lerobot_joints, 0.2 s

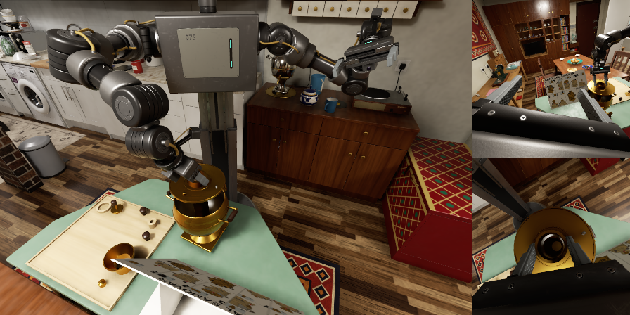R joints 96 9 -111 71 -64 42 -163, 527 -41 279, -39 33 -86, 65 76 0, 58. L joints 0 61 51 134 -64 10 -106, 445 399 556, 80 -58 -15, -59 -72 -37, 110. Torso joints 878. Base. Camera 1013 57 713, -80 3 -60, 5 100 -1
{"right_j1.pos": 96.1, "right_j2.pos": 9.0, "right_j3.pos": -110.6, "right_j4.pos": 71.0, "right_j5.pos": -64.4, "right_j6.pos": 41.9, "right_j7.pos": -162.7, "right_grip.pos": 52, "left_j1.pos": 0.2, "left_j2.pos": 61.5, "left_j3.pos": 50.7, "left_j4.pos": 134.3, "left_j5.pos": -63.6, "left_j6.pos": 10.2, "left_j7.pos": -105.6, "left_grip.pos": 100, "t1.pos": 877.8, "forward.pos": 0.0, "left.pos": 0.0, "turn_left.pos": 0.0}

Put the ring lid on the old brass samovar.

{"right_j1.pos": 94.2, "right_j2.pos": 8.8, "right_j3.pos": -111.6, "right_j4.pos": 70.0, "right_j5.pos": -63.0, "right_j6.pos": 41.1, "right_j7.pos": -164.0, "right_grip.pos": 43, "left_j1.pos": 0.2, "left_j2.pos": 61.4, "left_j3.pos": 50.8, "left_j4.pos": 134.2, "left_j5.pos": -63.6, "left_j6.pos": 10.2, "left_j7.pos": -105.7, "left_grip.pos": 100, "t1.pos": 877.8, "forward.pos": -0.1, "left.pos": 0.0, "turn_left.pos": 0.0}
